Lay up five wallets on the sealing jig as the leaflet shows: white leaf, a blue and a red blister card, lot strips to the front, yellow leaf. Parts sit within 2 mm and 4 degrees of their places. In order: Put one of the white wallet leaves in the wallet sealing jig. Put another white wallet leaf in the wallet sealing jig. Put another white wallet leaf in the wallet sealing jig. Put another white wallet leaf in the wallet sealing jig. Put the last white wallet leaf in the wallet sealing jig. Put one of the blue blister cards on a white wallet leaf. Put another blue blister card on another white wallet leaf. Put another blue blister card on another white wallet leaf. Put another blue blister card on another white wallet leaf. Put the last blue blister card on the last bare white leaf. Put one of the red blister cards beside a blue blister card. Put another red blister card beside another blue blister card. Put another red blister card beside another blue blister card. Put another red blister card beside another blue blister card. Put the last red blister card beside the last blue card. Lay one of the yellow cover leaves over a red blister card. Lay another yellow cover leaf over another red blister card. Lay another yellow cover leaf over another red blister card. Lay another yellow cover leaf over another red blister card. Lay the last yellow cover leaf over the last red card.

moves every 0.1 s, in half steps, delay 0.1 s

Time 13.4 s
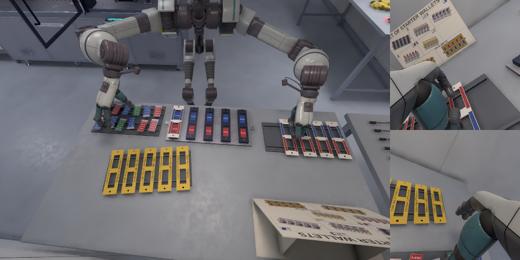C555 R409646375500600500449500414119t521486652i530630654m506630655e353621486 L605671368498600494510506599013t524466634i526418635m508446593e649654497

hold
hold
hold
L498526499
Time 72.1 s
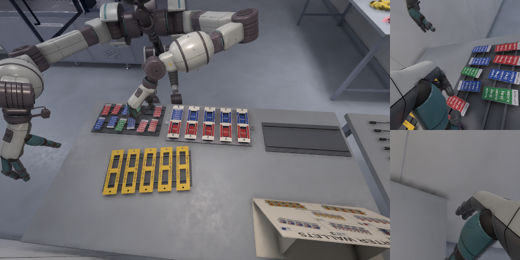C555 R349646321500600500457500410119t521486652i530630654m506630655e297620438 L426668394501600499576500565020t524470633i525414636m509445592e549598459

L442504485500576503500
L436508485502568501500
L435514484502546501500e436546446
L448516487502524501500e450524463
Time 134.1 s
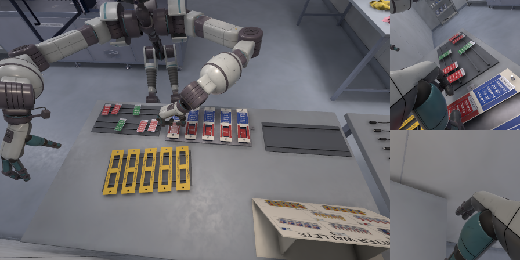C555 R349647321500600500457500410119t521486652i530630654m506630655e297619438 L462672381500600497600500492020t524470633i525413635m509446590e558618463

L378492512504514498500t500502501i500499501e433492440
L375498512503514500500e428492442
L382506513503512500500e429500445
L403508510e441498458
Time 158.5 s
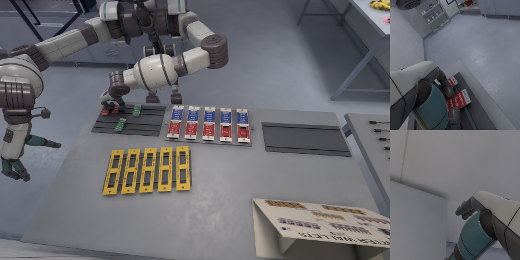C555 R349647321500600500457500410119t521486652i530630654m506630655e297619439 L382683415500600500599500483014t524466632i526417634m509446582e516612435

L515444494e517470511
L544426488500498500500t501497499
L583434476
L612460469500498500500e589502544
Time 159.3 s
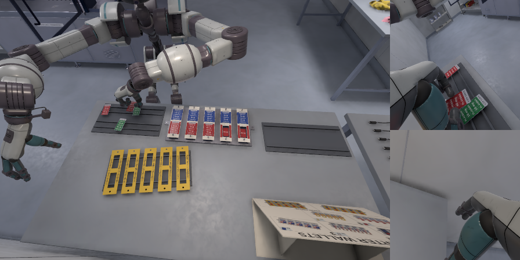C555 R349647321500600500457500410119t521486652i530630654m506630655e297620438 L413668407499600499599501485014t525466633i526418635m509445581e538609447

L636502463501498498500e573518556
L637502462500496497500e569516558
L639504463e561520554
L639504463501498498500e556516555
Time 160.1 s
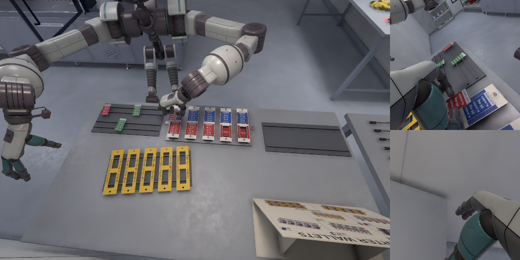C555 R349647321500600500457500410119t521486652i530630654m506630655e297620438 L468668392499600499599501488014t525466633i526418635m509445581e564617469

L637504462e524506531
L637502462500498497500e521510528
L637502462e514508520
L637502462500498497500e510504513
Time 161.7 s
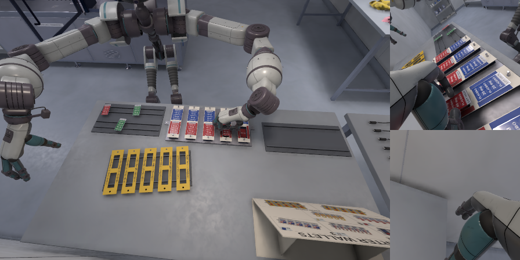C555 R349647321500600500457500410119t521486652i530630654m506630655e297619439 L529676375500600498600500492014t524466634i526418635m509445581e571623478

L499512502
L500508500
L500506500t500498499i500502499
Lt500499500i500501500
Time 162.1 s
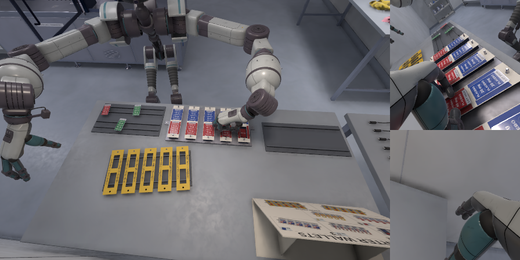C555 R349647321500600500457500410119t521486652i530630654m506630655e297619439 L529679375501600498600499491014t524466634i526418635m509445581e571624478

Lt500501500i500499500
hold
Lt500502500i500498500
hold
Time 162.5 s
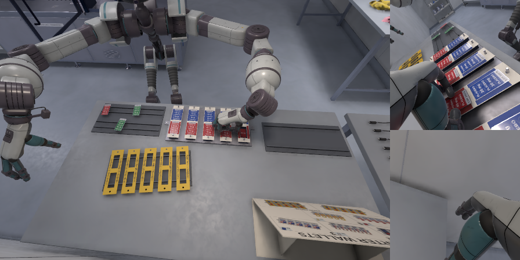C555 R349647321500600500457500410119t521486652i530630654m506630655e297619439 L529679375501600498600499491015t524467634i526418635m509445581e571624478

Lt500504500i499497500
Lt500504500i499495500m500501504
Lm500500507
Lm500500508
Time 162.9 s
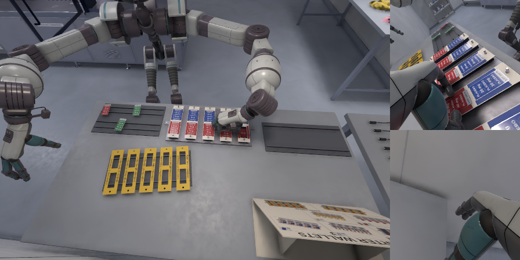C555 R349647321500600500457500410119t521486652i530630654m506630655e297619439 L529679375501600498600499491021t524471634i525413635m509446583e571624478

Lm500500507
Li500499500
Lm500500503
hold
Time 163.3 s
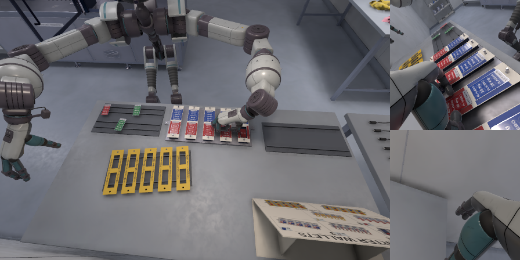C555 R349647321500600500457500410119t521486652i530630654m506630655e297619439 L529679375501600498600499491023t524472634i525412635m509446592e571624478

hold
L496478502
L485456503
L450444510e500478503
L412454520i500501500e500480503
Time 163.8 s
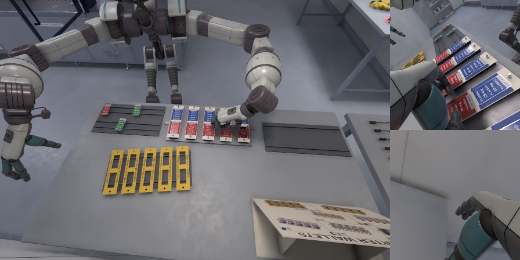C555 R349647321500600500457500410119t521486652i530630654m506630655e297619439 L527674375501600498600499491023t524472634i525411635m509445593e571623478

L385472528500498500500e500484503
L375488530e497488497
L369498531500498503500e494492492
L369502531e490496487
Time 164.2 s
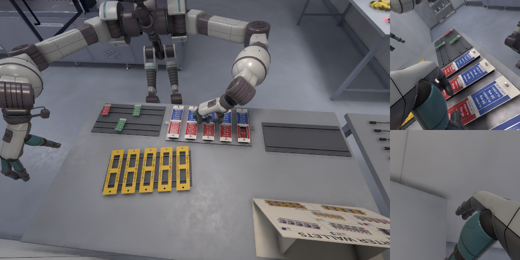C555 R349646321500600500457500410119t521486652i530630654m506630654e297619439 L504668381502600498600498492023t524472634i525412635m509445593e571619478

L369502531500498503500e486496480
L369500531e479494472
L368498532500498503500e476492469
L368500532e468494460
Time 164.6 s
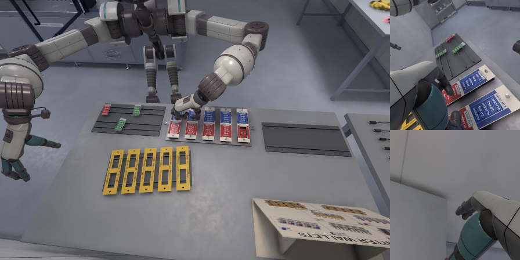C555 R349647321500600500457500410119t521486652i530630654m506630655e297619439 L479669387502600498600498493022t524472634i525412635m509445593e568618474

L368498529500498503500e465486460
L368502529e461486456
L369500531500498503500e455484451
Re500506500 L368504532e449488449
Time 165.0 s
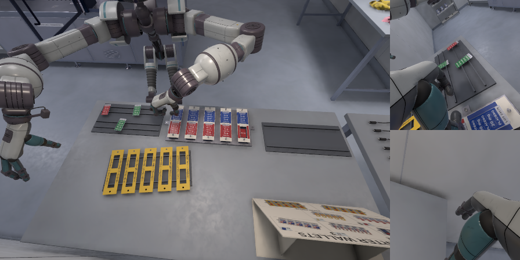C555 R349646321500600500457500410119t521486652i530630654m506630654e297619439 L452668394501600498600499494022t524472634i525412635m509445593e561614466

L368498529500498503500e445486448
Re500488503 L368494529500498503500e439478446
L370506536e433486446
L368498529499498502500e423476445
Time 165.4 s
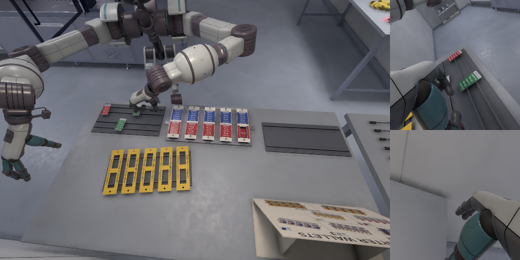C555 R349647321500600500457500410119t521486652i530630654m506630654e297620438 L426669400501600500600499496022t524472634i525412635m509445593e549611455

L368504532e416478445
L369502531500498503500e411476448
L369500531500498503500e409474452
L369500531e403476454
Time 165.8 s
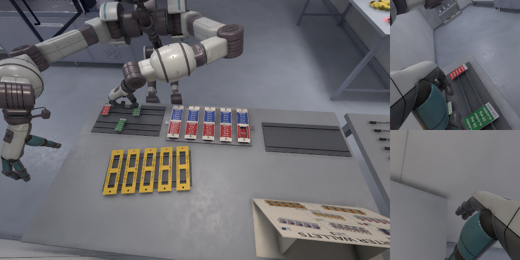C555 R349647321500600500457500410119t521486652i530630654m506630654e297620439 L400668406501600500600499497022t524472634i525412635m509445593e533606444

L371502532e397478457
L378508530499498502500e402480464
L401514521e418488473
L427516515e440496481
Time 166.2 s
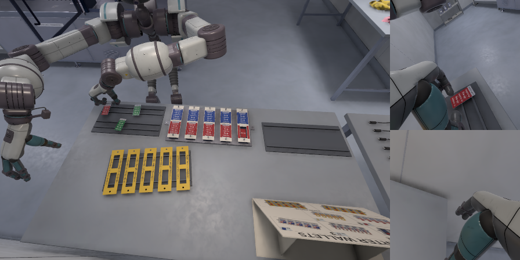C555 R349647321500600500457500410119t521486652i530630654m506630654e297620438 L375669413501600500600499498022t524472634i525412635m509445593e512601436

L464516509e465504489
Le490502497
hold
hold
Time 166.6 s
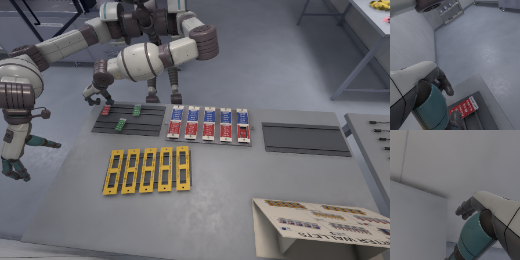C555 R349647321500600500457500410119t521486652i530630654m506630654e297620438 L368671414501600500600499498022t524472634i525412635m509445593e504600433

hold
hold
L497526500502496501500
L497550500502492501500e495510496
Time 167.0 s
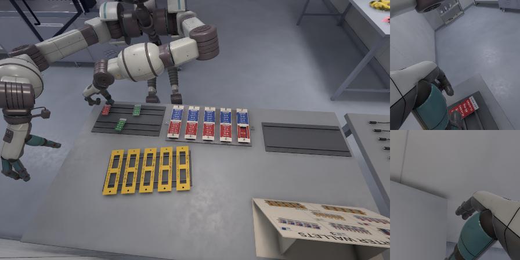C555 R349647321500600500457500410119t521486652i530630654m506630654e297619439 L368671414500600499600500498022t524472634i525412635m509445593e504601433

L497562500
L498550499
L500532500
hold
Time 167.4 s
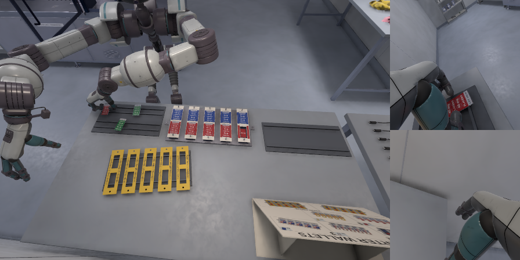C555 R349647321500600500457500410119t521486652i530630654m506630654e297619439 L368682414500600500600500502022t524472634i525412635m509445593e503604432

L500500500
Lt500498500i500502500
Lt500495500i501505500
hold
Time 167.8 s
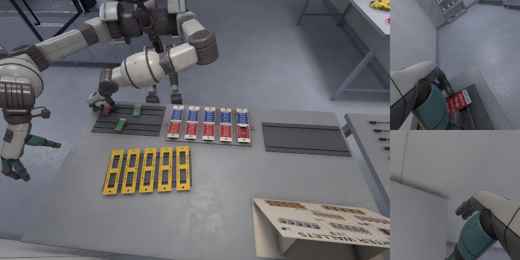C555 R349647321500600500457500410119t521486652i530630654m506630654e297619439 L368683414500600500600500502021t524471634i525414635m509445593e503605432

Li501505500
Lt500502499i500501500
Lt500500499i500502499m500500498
Lt500498499i500502499m500501496
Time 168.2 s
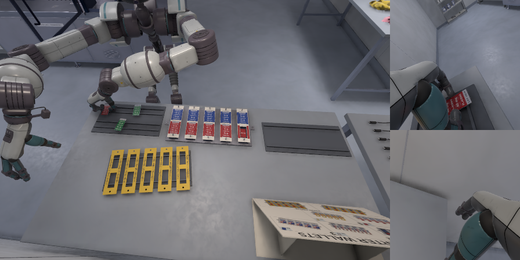C555 R349647321500600500457500410119t521486652i530630654m506630654e297619439 L368683414500600500600500502017t524469633i526417635m509445593e503605432

Lt500497499i500503499
Lt500497499i500504499m500500496
Lm500500496
Lt500497500m500500496
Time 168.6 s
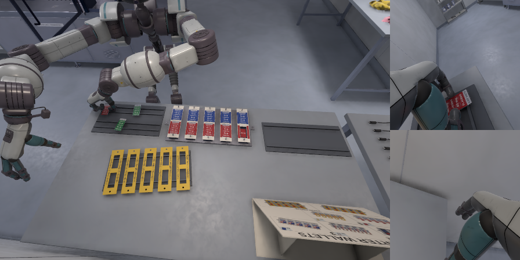C555 R349647321500600500457500410119t521486652i530630654m506630654e297619439 L368683414500600500600500502015t524467633i526419635m509446588e503605432

Lm500500496
L500492500m500500496
L500472500t500498499
L514446496m500499498e517472511
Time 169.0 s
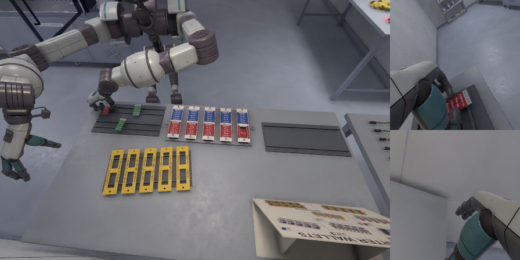C555 R349647321500600500457500410119t521486652i530630654m506630654e297619439 L368682414500600500600500502014t524467633i526419635m509446582e503605432

L540428490e540464521
L575434482
L607458475500502500500
L628486472e608524539
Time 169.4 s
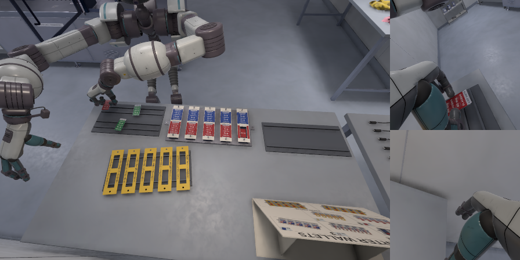C555 R349646321500600500457500410119t521486652i530630654m506630654e297620438 L378669412500600499600500502014t524466633i526419635m509445581e511599435

L635498467501502498500e606522545
L635502470501502498500e601526548
L634504472e596534550
L635502470501502498500e593532555
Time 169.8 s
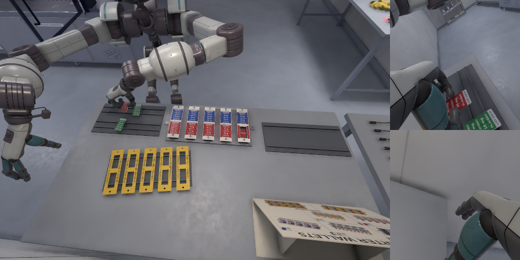C555 R349647321500600500457500410119t521486652i530630654m506630654e297620438 L404668406499600499600501500014t524466633i526419635m509445581e532604444

L635502470e581524556
L635502467500504497500e577522557
L635500467e570524557
L635506470e563530553
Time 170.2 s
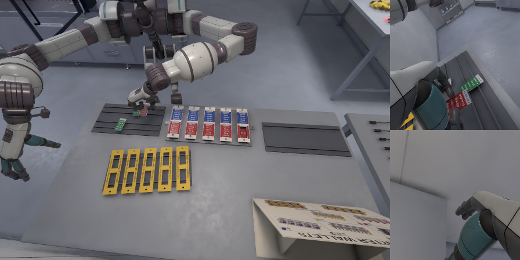C555 R349646321500600500457500410119t521486652i530630654m506630654e297619439 L431668400499600498600501498014t524466633i526419635m509445581e550610456

L634502469501502498500e557518556
L635502470501504498500e551514554
L635498470e545510552
L635506473e538520542
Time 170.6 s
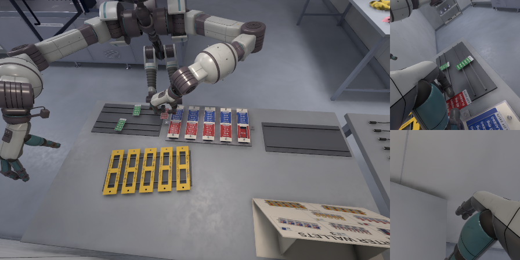C555 R349646321500600500457500410119t521486652i530630654m506630654e297619439 L457668394499600498600501496014t524466633i526419635m509445581e562614467

L635502467500502497500e535516543
L635504467500504497500e529512537
L635500467e521506528
L634500469500502497500e518506525
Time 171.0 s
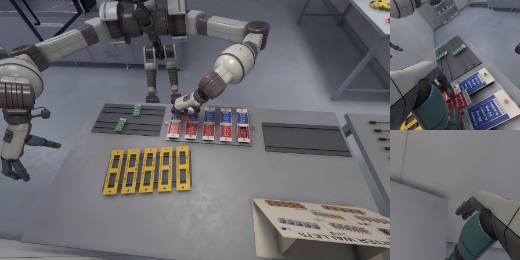C555 R349647321500600500457500410119t521486652i530630654m506630654e297619439 L484668388499600498600501494014t524466633i526419635m509445581e570618476

L634500469500502497500e514506520
L635502470e510504513
L635504470500502497500e506508508
L634502469500502497500e500502497
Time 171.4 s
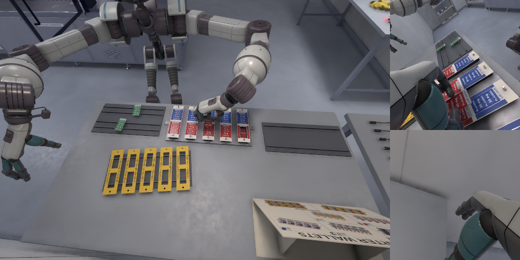C555 R349647321500600500457500410119t521486652i530630654m506630654e297620439 L511668382499600498600501493014t524466633i526419635m509445581e573619481

L635504470e495504488
L632504468500502497500e490500481
L630512471e487504476
L609526477501502496500e485510477
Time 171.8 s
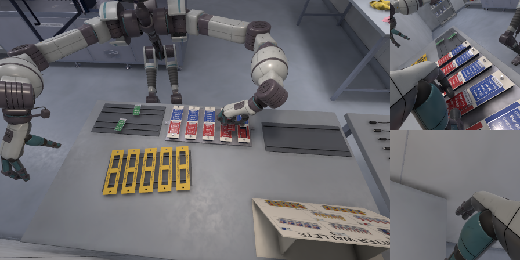C555 R349647321500600500457500410119t521486652i530630654m506630654e297619439 L537669376499600497600501491014t524466633i526419635m509445581e573620481

L572542483e487510481
L536544491e492512488
L514524496
hold
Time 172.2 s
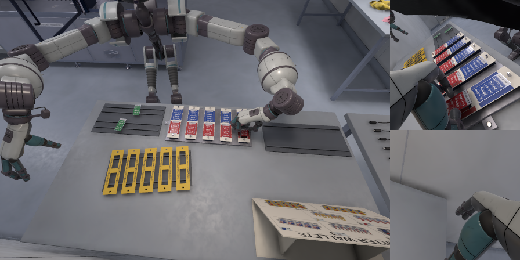C555 R349647321500600500457500410119t521486652i530630654m506630654e297619439 L550676373499600498600500491014t524466633i526419635m509445581e570623477

hold
hold
L500506500498498499500
L499512502498496499500
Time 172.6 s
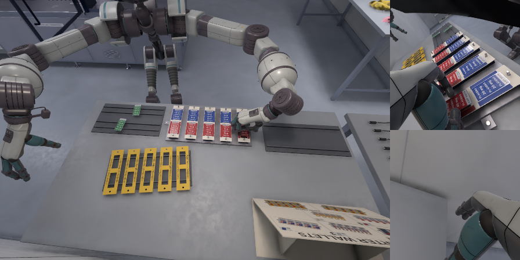C555 R349647321500600500457500410119t521486652i530630654m506630654e297619439 L550676373500600498600499491014t524466633i526419635m509445581e570623477

L499514502
L500512500
L500508500
L500506500i500502499
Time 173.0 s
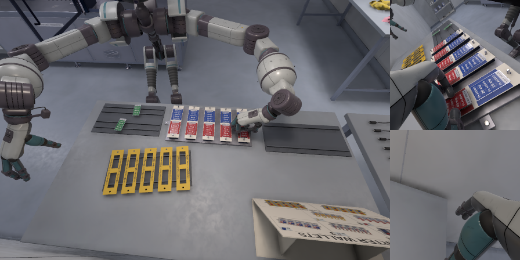C555 R349647321500600500457500410119t521486652i530630654m506630654e297619439 L550678373501600497600499492014t524466633i526419635m509445581e571624478

Lt500499500i500501500
Lt500501500i500499500
L500500500
Lt500502500i500499500
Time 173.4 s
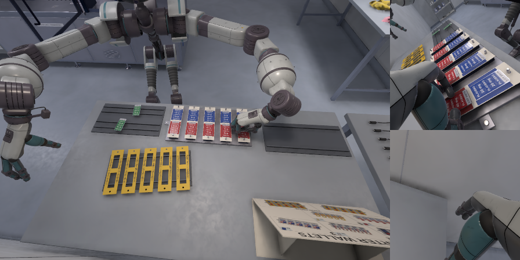C555 R349647321500600500457500410119t521486652i530630654m506630654e297619439 L550679373501600497600499492015t524467633i526418635m509445581e571624478

Li500498500
Lt500504500i499496500m500500501
Li499495500m500500503
hold
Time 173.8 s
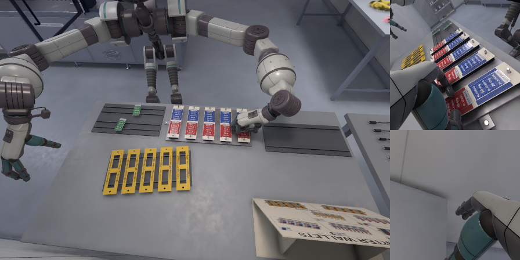C555 R349647321500600500457500410119t521486652i530630654m506630654e297619439 L550679373501600497600499492020t524470633i525415635m509445582e571624478

hold
Li500499500
Li500499500
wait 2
L494476495500498500500t500496500i500503500m500501509
L483452489499492502500t500495500i500505500
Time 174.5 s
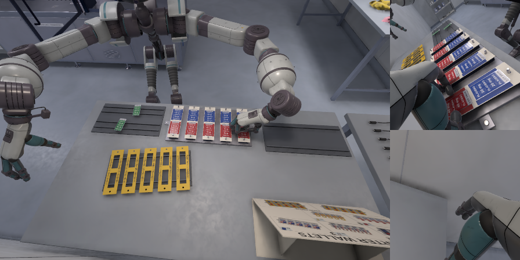C555 R349647321500600500457500410119t521486652i530630654m506630654e297619439 L550679373501600497600499492022t524471633i525412635m509445584e571624478

L448442469500472503500e497476497
L414458450500448503500i500504500e500480500
L392476435500430503500e502482504
L391490434499420504500t500499500i500501500e505484507
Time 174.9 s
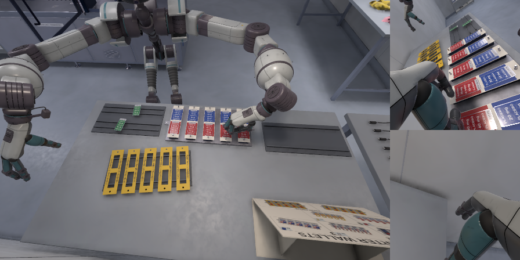C555 R349647321500600500457500410119t521486652i530630654m506630654e297619439 L538669366501600498599500517014t524467633i526418635m509446593e570621477

L395498438496418505500t500501500i500502500m500500499e505480510
L402500443495420506500i500500501m500499500e502474507
L411498448493426505500t500501500i500501500
L418500451493432505500t500498500i500499500m500500501e485456490
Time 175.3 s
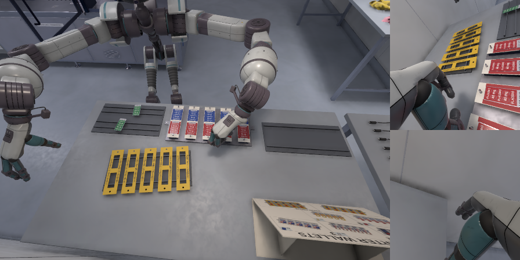C555 R349647321500600500457500410119t521486652i530630654m506630654e297619439 L518669354499600499575501566015t524467633i526419636m509445592e570616477

L421500454493436502500t500498500e476442482
L422498455493438502500e465440470
L423500458493440502500e456442463
L419500453495442503500e446460449
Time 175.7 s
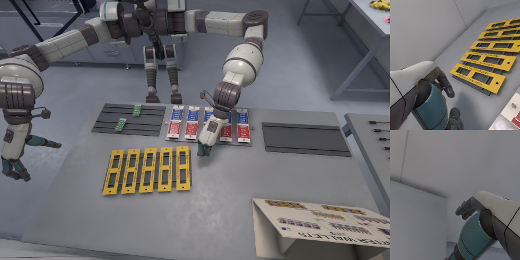C555 R349647321500600500457500410119t521486652i530630654m506630654e297620438 L503669345499600496539504592013t524465633i526418635m509446593e565606473

L411502448494442500500e438490434
L403506444496444499500e429526419
L412512446496458499500e430528425
L431520457498476499500e440516444
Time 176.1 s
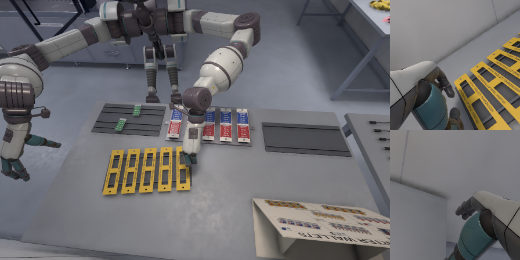C555 R349646321500600500457500410119t521486652i530630654m506630654e297619439 L485669334499600494501506600013t524465633i526418635m509446593e553603461

L463516476497490497500
hold
hold
hold
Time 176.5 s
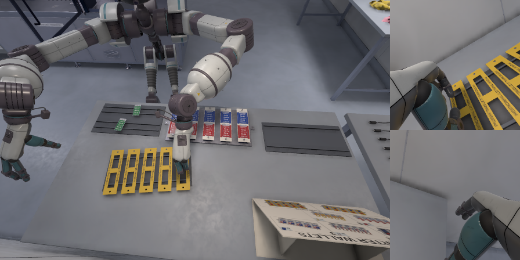C555 R349647321500600500457500410119t521486652i530630654m506630654e297620438 L479671330501600493494507600013t524465633i526418635m509446593e545605453

hold
L498502499
hold
L498500499
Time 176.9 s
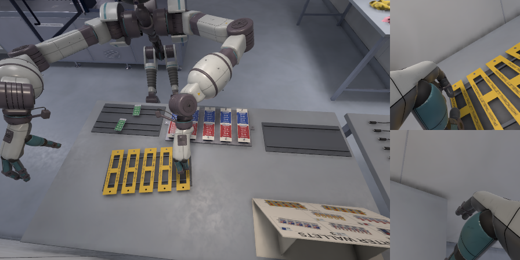C555 R349647321500600500457500410119t521486652i530630654m506630654e297620438 L479672330501600493494507600013t524465633i526418635m509446593e545605453

L498500499
hold
hold
L498516499502500501500
L498532499
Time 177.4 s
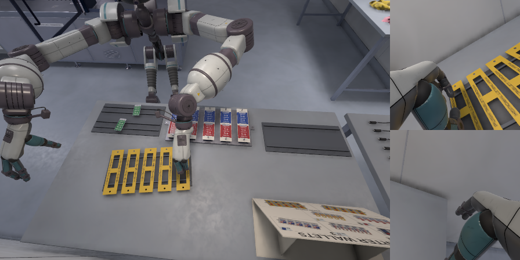C555 R349647321500600500457500410119t521486652i530630654m506630654e297620438 L478672330501600493494507600013t524465633i526418635m509446593e545605453

L500546500
L500548500499498502500
L500542500
L500532500e497510495
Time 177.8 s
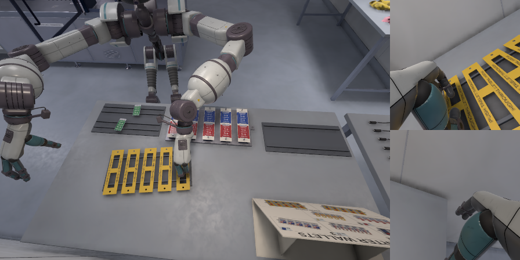C555 R349647321500600500457500410119t521486652i530630654m506630654e297620438 L478680330500600493493507600013t524465633i526418635m509446593e545609452

L500518500
hold
hold
Lt500499500i500502500
